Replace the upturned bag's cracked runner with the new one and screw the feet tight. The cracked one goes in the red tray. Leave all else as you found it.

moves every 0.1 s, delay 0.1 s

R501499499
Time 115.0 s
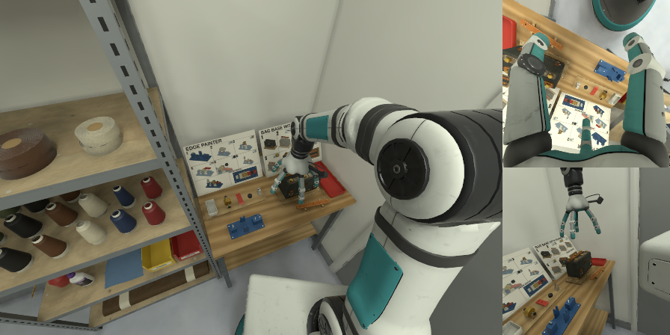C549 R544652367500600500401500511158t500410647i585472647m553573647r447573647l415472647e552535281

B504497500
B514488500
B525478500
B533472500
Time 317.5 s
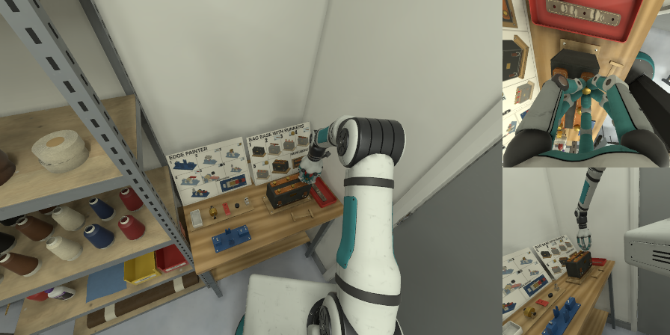C548 R571693406500600500463500407013t500485646i514495646m509512646r491512645l486495646e562567327

R501501498
R501502498
R501503498
R500504498m497494497r502497498l506503497
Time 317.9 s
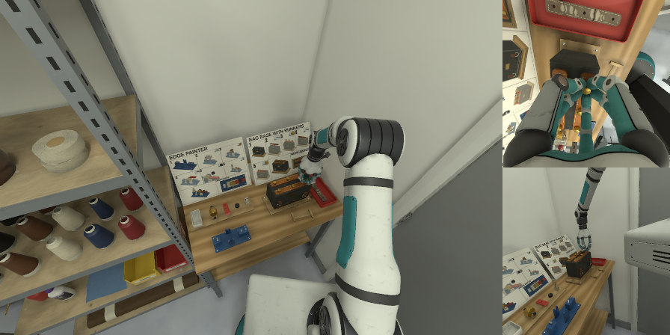C548 R571694406500600500463500407013t500485646i514495646m509512646r491512645l486495646e562567327

R500504498
R501504499
hold
hold
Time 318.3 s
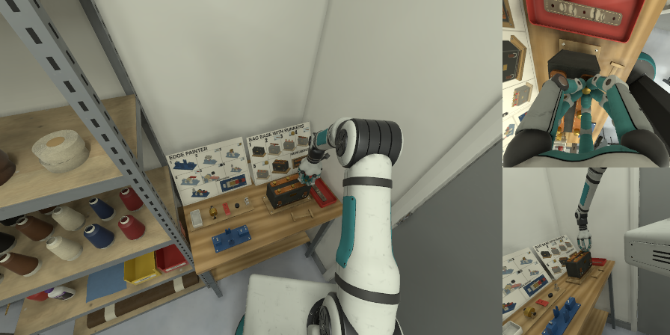C548 R571696406500600500463500407013t500485646i514495646m509512646r491512645l486495646e562568328

R501500499500508500500
R501500499500518500500
R501500499500532500500
R501500499500544500500
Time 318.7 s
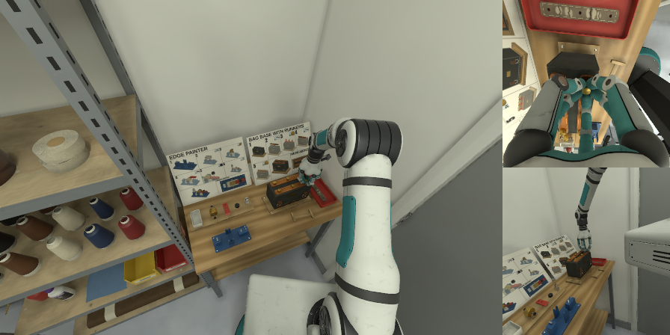C548 R571696406500600500452500412013t500485646i514495646m509511646r491512645l486496646e562568328

R501500499500550500500i493502496l507501496
R501500499500551500500
R501500499500551500500
R501500499500552500500
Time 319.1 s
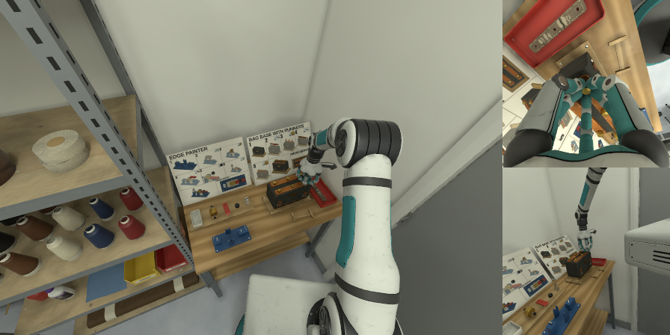C548 R571696406500600500407500464013t500485646i514494646m509511646r492512645l486496646e562568328

R501500499500552500500i494503497m496495497r501497499l507500497
R501500499500551500500
R501500499500551500500
R501500499500551500500
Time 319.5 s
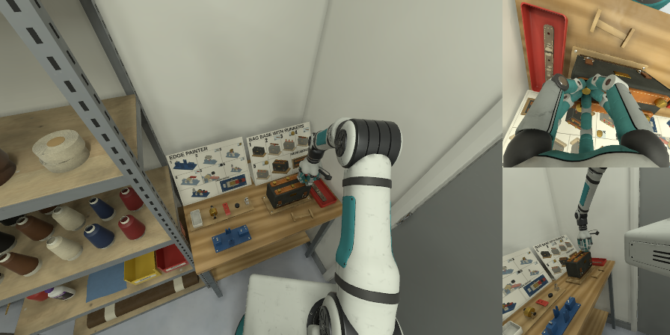C548 R571696406500600500408500539013t500485646i514495646m509511646r491512645l486495646e562568328

R501500499500552500500
R501500499500552500500
R501500499500551501500
R501500499500551501500
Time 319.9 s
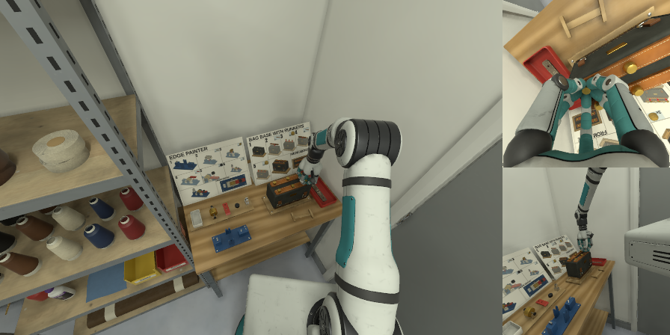C548 R571696406500600500462500592013t500485646i514495646m509511646r491512645l486495646e562568328

R501500499500552500500
R501500499500552500500m495496497l507500496
R500500499500551500500
R501500499500551500500
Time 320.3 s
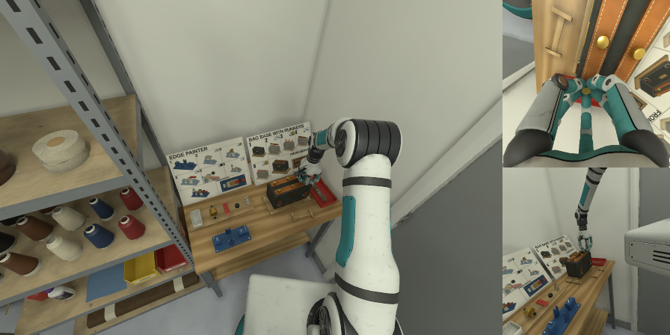C548 R571696406500600500537500593013t500485646i514495646m509511646r491512645l486495646e562568328

R501500499500551500500
R501500499500552500500
R501500499500552500500
R501500499500551500500
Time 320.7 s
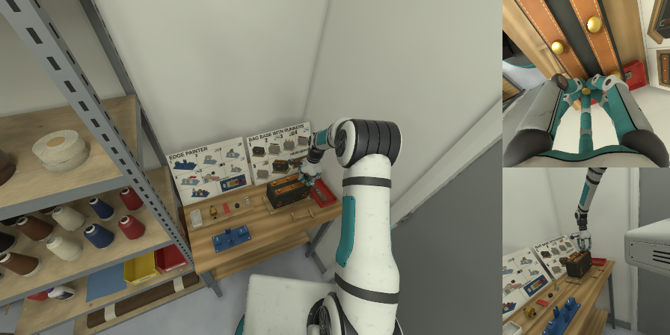C548 R571696406500600500591500542013t500485646i514495646m508512645r491511645l486494646e562568328

R501500499501551500500
R501499499501551500500
R500499499500552500500t500504498m497495497l507502496
R500500499500552500500
